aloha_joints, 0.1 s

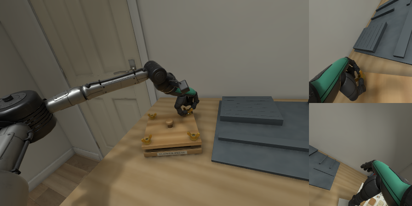R joints 133 84 -54 118 -94 91 -147, 449 -341 338, 43 0 -90, 90 0 43, 96, tips 15 -12 123, 21 106 124, 4 106 125, -13 107 122, -28 104 102. L joints 135 64 -112 98 88 -54 14, 636 288 49, 6 8 -100, -93 35 -3, 4, tips 17 -34 107, 18 -60 108, 6 -45 64, -10 -42 58, -22 -41 53. Torso joints 114. Base. Head 39 11. Camera 216 58 333, 67 62 -42, 60 -78 -19
[2.360, 1.120, -1.962, 1.714, 1.534, -0.942, 0.242, 0.04, 0.017, -0.034, 0.107, 0.018, -0.060, 0.108, 0.006, -0.045, 0.064, -0.010, -0.042, 0.058, -0.022, -0.041, 0.053, 2.319, 1.467, -0.935, 2.065, -1.637, 1.591, -2.565, 1.00, 0.015, -0.012, 0.123, 0.021, 0.106, 0.124, 0.004, 0.106, 0.125, -0.013, 0.107, 0.122, -0.028, 0.104, 0.102, 0.114, 0.000, 0.000, 0.000, 0.680, 0.193]

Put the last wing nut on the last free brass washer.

[2.297, 1.084, -1.894, 1.568, 1.801, -0.995, -0.149, 0.05, 0.018, -0.032, 0.107, 0.018, -0.061, 0.107, 0.006, -0.045, 0.064, -0.011, -0.042, 0.057, -0.021, -0.041, 0.053, 2.318, 1.466, -0.935, 2.064, -1.637, 1.591, -2.565, 1.00, 0.015, -0.012, 0.123, 0.021, 0.106, 0.124, 0.004, 0.106, 0.125, -0.013, 0.107, 0.122, -0.028, 0.104, 0.102, 0.114, 0.000, 0.000, 0.000, 0.679, 0.193]
